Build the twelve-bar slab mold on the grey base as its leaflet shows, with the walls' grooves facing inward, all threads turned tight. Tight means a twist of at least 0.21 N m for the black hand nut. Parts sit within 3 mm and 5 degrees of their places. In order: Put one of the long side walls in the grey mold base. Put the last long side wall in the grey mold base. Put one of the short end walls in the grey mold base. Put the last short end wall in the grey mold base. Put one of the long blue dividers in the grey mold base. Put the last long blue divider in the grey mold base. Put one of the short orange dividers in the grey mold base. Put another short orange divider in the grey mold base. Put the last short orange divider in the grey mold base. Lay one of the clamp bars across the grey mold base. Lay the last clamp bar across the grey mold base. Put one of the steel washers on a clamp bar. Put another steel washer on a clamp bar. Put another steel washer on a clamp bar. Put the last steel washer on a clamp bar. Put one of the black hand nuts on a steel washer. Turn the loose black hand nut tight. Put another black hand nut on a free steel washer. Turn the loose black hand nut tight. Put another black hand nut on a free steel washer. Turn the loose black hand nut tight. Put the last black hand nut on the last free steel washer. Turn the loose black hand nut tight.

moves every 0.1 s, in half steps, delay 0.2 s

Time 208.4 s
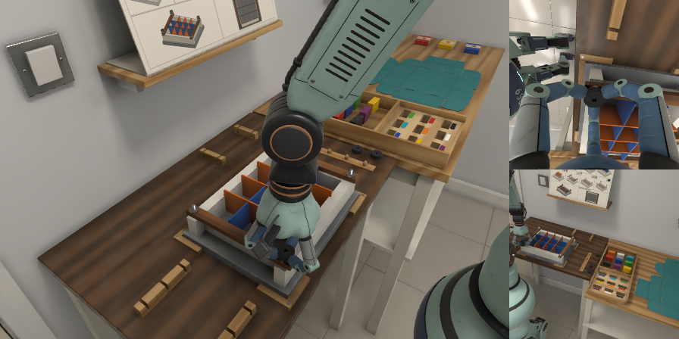C537 R512619342501600501453500588021t500481631i516510631m484509632e558483332

R499498497499608502500
R498498499499608502500
R500498500502608501500
R500498500502608501500
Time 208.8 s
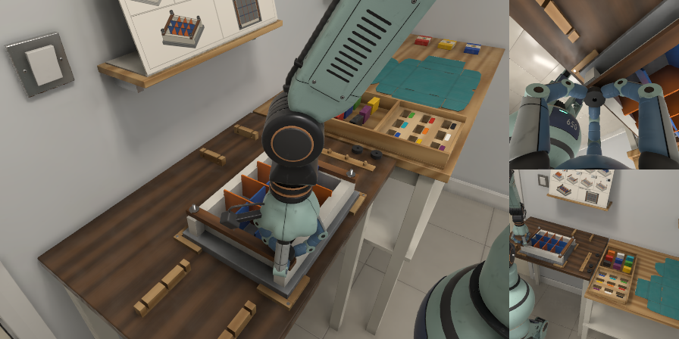C537 R512619341501600501534499594021t500481631i517510631m485510631e558483332

R500498500499608502500
R500498500499602502500i476488481m523489481
R499498502500566500500
hold
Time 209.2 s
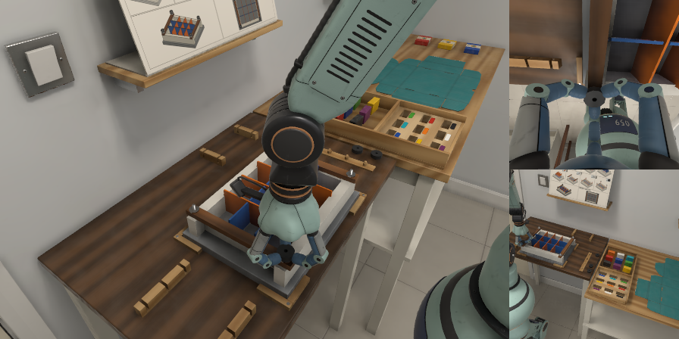C537 R512619341500600501592499539021t500481631i517509631m485509631e558483332

hold
hold
Rt500508496i487493492m513494492
Rt500501500i499500500m501500500
Rt500498500i501501500m499501500
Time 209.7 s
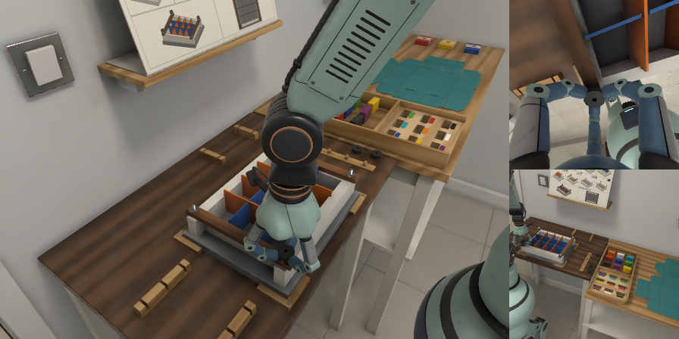C537 R512619341501600501599499511021t500481631i517510631m485509631e558483332

Rt500496500i503502500m497502500
Rt500494500i505503499m495503499
Rt500494501i505503500m494503500
Rt500496501i503502501
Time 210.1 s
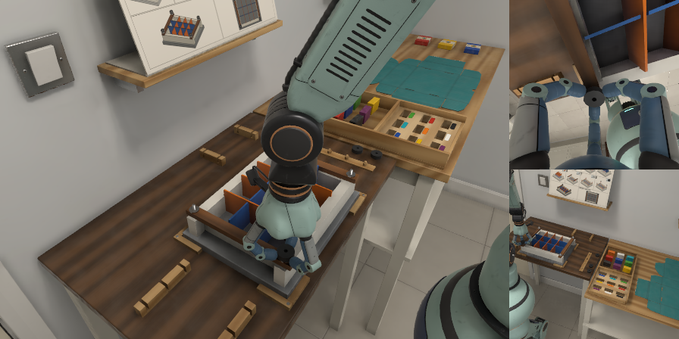C537 R512619341501600501599499511028t500478632i519511632m482511632e558483332

Rt500499501
R501500498500474500500m499500500
R500500500500426500500
R500500500500394500500
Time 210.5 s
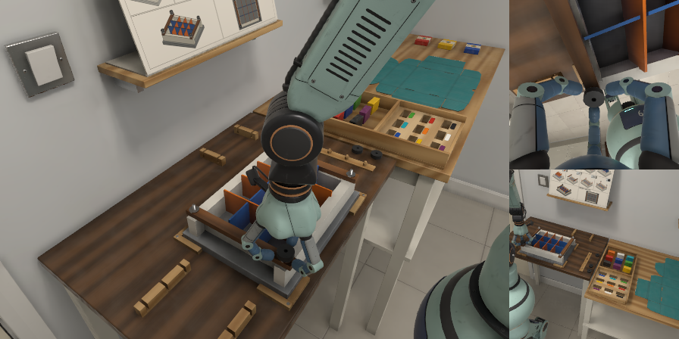C537 R512619341501600501599499514038t500473633i523514633m477514632e558483332

R500500500501384498500
R500500500501384498500
R500500500499382497500
R500500500499384497500
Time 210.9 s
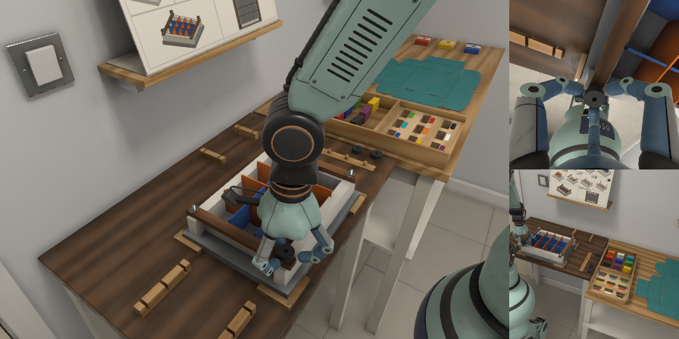C537 R512619341501600501560499580038t500473633i523514633m477513632e559483332

R500500500500384500500
R500500500500384500500
R500500500501384498500
R500500500501386498500
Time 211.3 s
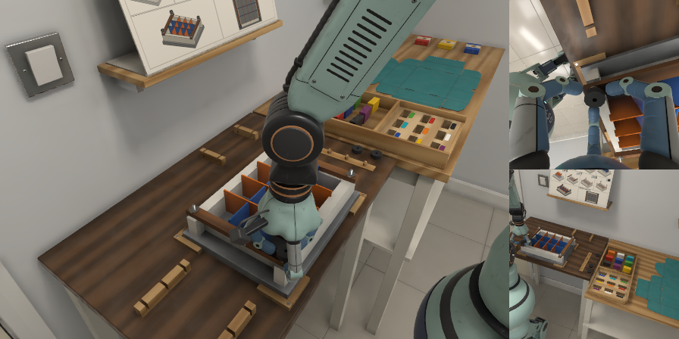C537 R512619341500600501475499597038t500473633i523514633m477513632e558483332

R500500500499384497500
R500500500499382497500
R500500500501382498500
R500500500501384498500
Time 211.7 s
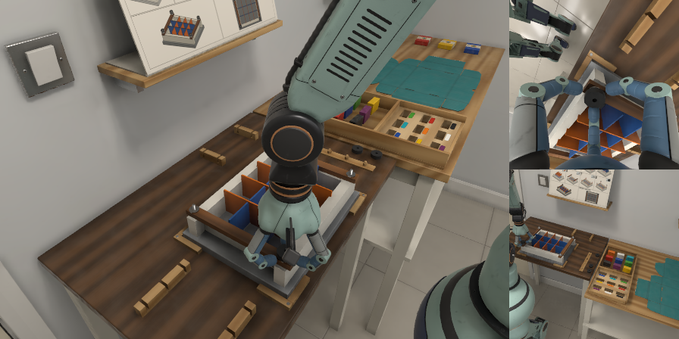C537 R512619341501600501410500543038t500473633i523514633m477513632e558483332

R500500500501382498500
R500500500501382498500
R500500500501384498500
R500500500499384497500
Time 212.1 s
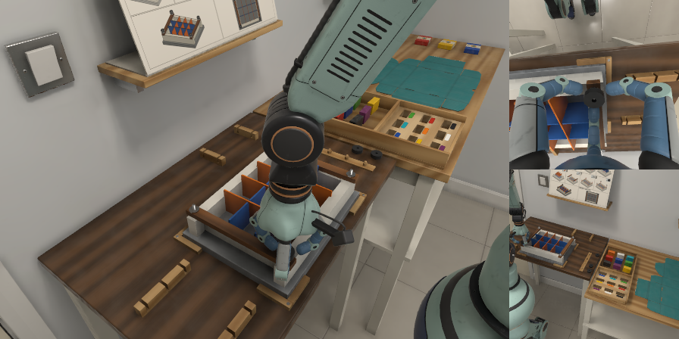C537 R512619341501600502410501456038t500473633i523514633m477513632e558483332

R500500500499384497500
R500500500500384500500
R500500500500384500500
R500500500501384498500
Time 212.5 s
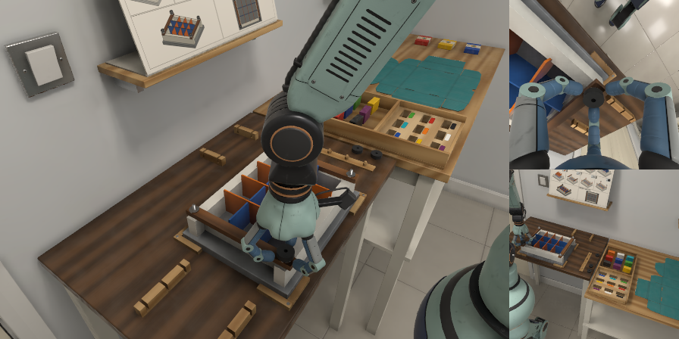C537 R512619341501600501477501403037t500473633i523514633m477513632e558483332

R500500500501384498500
R500500500501384498500
R500500500501384498500
R500500500500408500500
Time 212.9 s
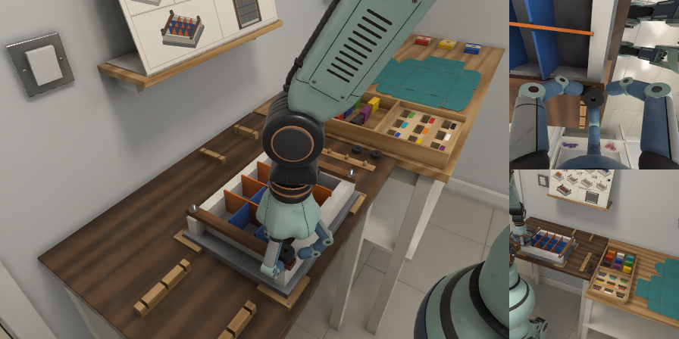C537 R512619341500600501561501420037t500473633i523514633m477513632e558483332

R500500500500458500500
hold
hold
Rt500505500i496497500m504498500
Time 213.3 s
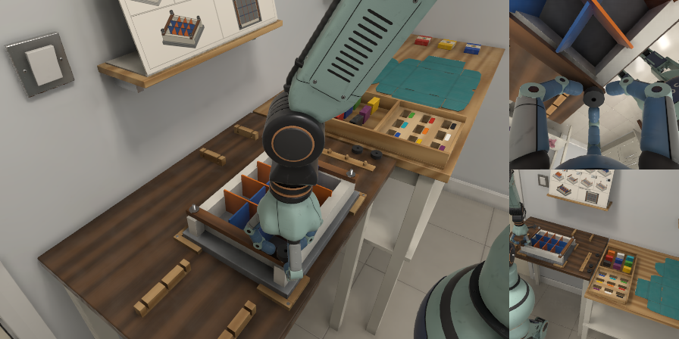C537 R512619341500600501593500462037t500473633i523514633m477513632e559483332

hold
Rt500505500i496497500m504498500
Rt500503500i495497500m504498500
Rt500503500i495498500m504498500
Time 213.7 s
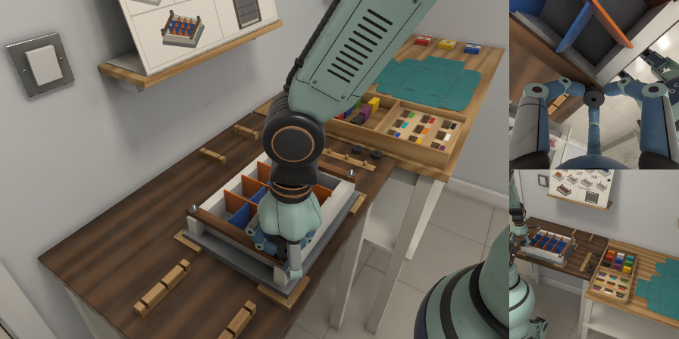C537 R512619341500600501592500462030t500478633i520511633m479512632e558483332

Rt500498500i499500500
Rt500499499i499499499m500499500
Rt500507496i489493493m509495494
R500500500t500515491i480489485m518490486
hold
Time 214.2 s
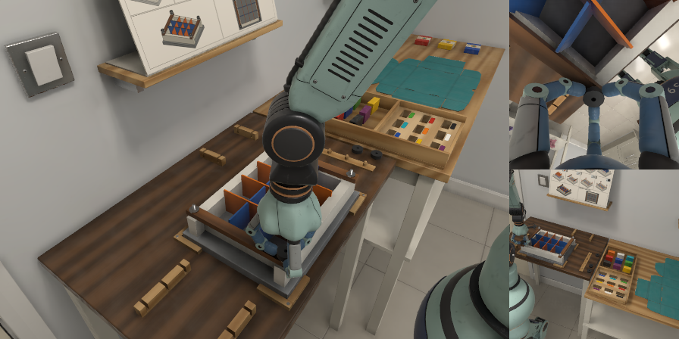C537 R512619341500600501592500462027t500478633i518510633m482510633e559483332

R500498500500508500500i482489486
R500498500500548500500i483489487
R500498500499592502500m515490489
R500498500499614502500t500513492i482489486m516489488
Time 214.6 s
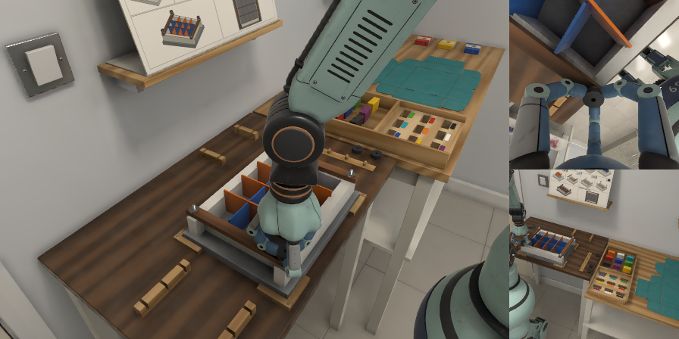C537 R512619341500600501589500455022t500480632i516510632m484510631e558483332

R500498500499616502500t500515490i480488483m519488485
R500498500499618502500t500517488i478486480m521487482
R500498500499618502500i477486479m522486481
R502498501500618500500
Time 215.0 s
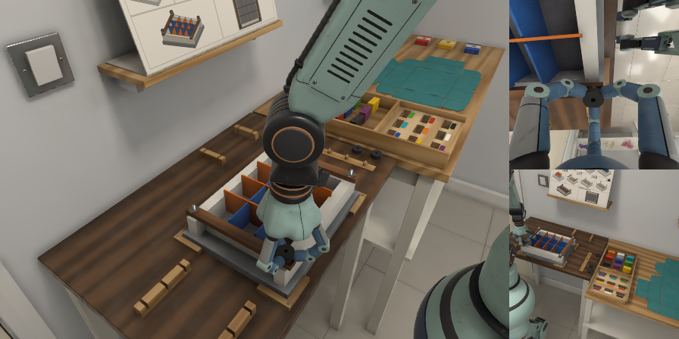C537 R512619341500600501527501404022t500480632i515510632m484510631e558483332

R502498501500616500500i478486480
R502498501499618502500
R502498501499616502500
R502498501499616502500
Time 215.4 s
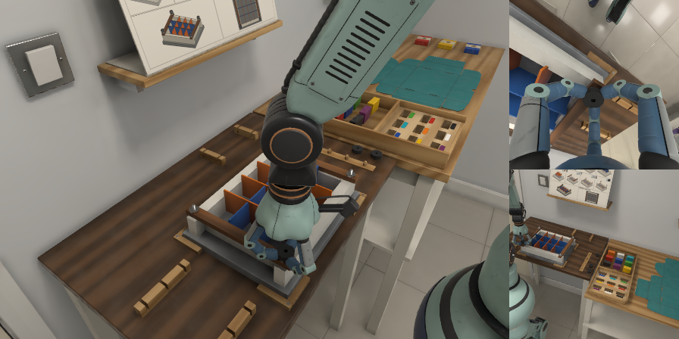C537 R512619341501600501441502419021t500481631i515510632m484510631e558483332

R502498501499618502500
R503498499499618502500
R503498499499616502500
R503498499501618503500
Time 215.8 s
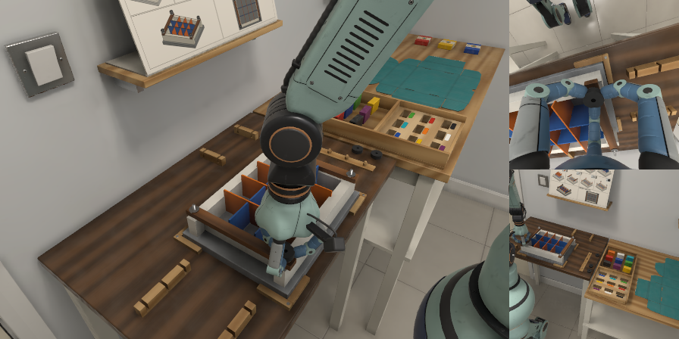C537 R512619341501600501400501494021t500481631i515510632m484510631e558483332

R503498499502616501500
R503498499499618502500
R503498499499618502500
R504498497499616502500
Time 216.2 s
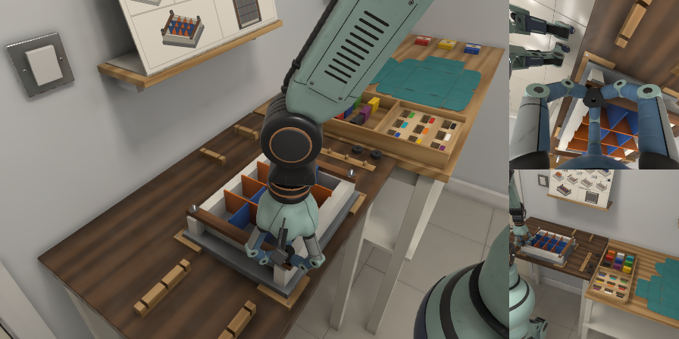C537 R512619342501600501433500574021t500481631i515510632m484510631e558483332

R504498497499616502500
R501498498502618501500
R501498498502616501500
R501498498501616503500
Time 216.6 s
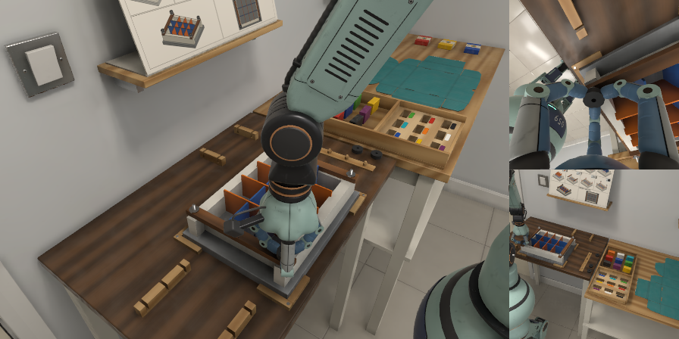C537 R512619342501600500516500599021t500481631i515510632m485510631e558483332

R501498498499618502500
R501498498499616502500
R501498498500608500500
R501498498500568500500
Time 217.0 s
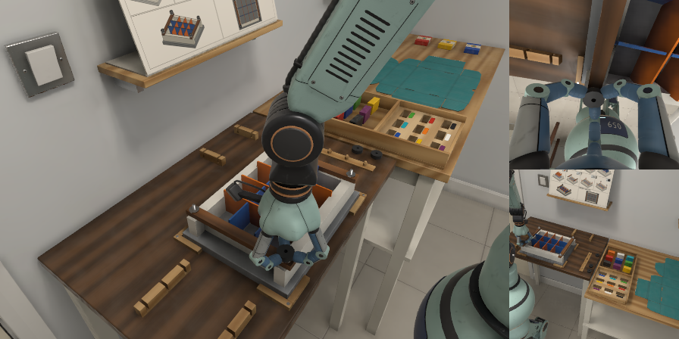C537 R512619342500600500587500550021t500481631i515510632m485510631e558483332

Ri478485480m520485482
hold
Rt500516489i479486482m518486484
Rt500512493i484489488m514489489
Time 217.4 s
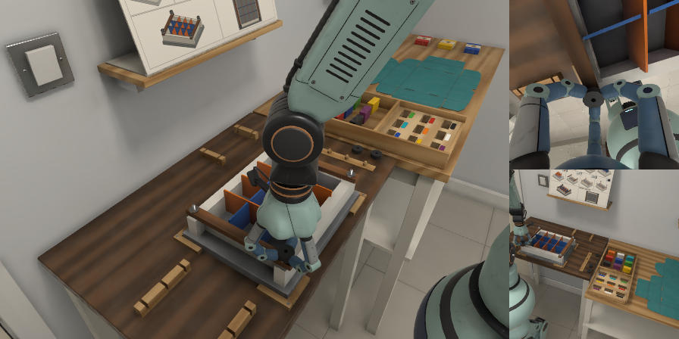C537 R512619342500600500599500511021t500480631i516509632m485509631e558483332

Rt500504498i494496497m506496497
Rt500499500i500501500m500501500
R498498499t500497500i502501500m498502500
Rt500496499i503502499m496502499
Rt500494500i506503499m494503500
Rt500496500i506503499m494502500
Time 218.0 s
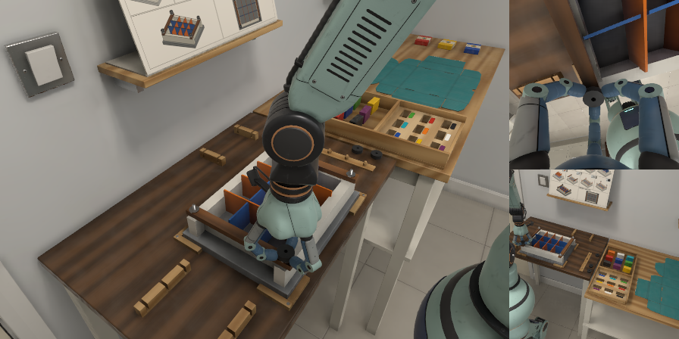C537 R512619341500600501599500512026t500478632i518511633m483511632e558483332

Rt500498501i504502500m496502501
R500500500500492500500
R500500500501452498500i500500501m500500501
R500500500501408498500
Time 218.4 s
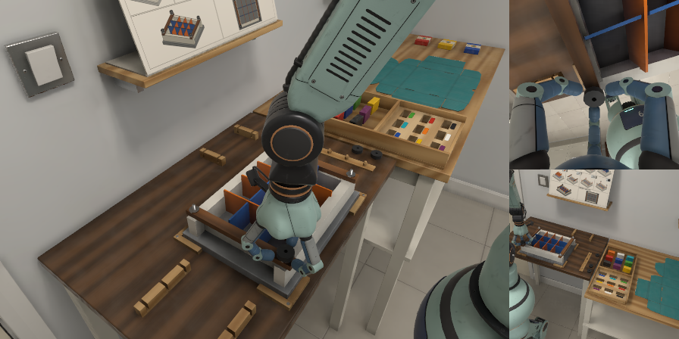C537 R512619341500600501599500512037t500473632i523514632m477513632e558483332

R500500500500388500500
R500500500500384500500
R500500500501384498500
R500500500501384498500
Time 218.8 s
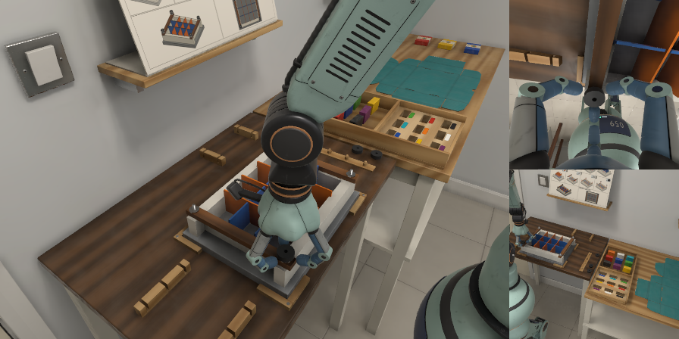C537 R512619341500600501576499565038t500473632i523514633m477513633e558483332

R500500500499384497500
R500500500499382497500
R500500500500382500500
R500500500500384500500
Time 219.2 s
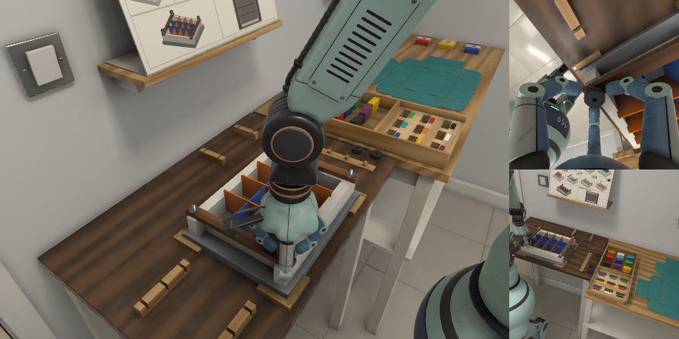C537 R512619341501600501498499600037t500473632i523514633m477513633e558483332

R500500500501382498500
R500500500501382498500
R500500500501386498500
R500500500501382498500
